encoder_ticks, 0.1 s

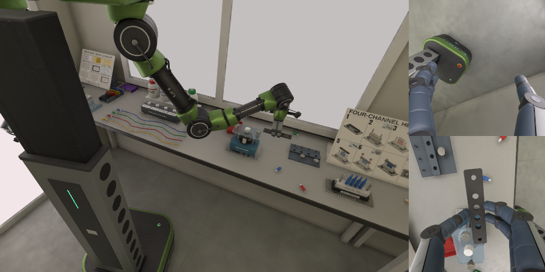R joints 71 24 91 29 -86 127, 313 -744 1048, -3 -11 -99, -97 26 0, 20, tips 0 -18 145, 12 19 146, -12 19 146. L joints 80 -1 77 33 -66 122, 196 551 762, -4 -25 -97, 87 47 -16, 126, tips 0 75 145, 12 -74 147, -12 -74 147. Torso joints 744. Base. Camera -553 -535 1663, 77 13 -63, 19 -98 4
2854,2318,3083,2380,1073,3496,20,0,-18,145,12,19,146,-12,19,146,2959,2036,2925,2426,1296,3440,126,0,75,145,12,-74,147,-12,-74,147,744,0,0,2048

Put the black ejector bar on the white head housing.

2856,2320,3079,2382,1074,3494,5,0,0,137,12,2,139,-12,1,140,2959,2032,2931,2426,1296,3439,126,0,75,145,12,-74,147,-12,-74,147,744,-10,-35,2048
